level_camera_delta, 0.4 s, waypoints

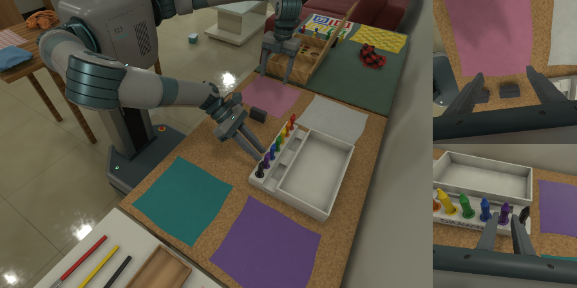R 144 624 500, 68 62 -39, -50 0 -87, 26. L 236 562 850, 0 100 0, 84 0 -54, 89. Base. Camera 711, 0 76 66, 100 0 0

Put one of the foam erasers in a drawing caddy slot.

R441465489514522504503 L500500500500500500500 B500500500
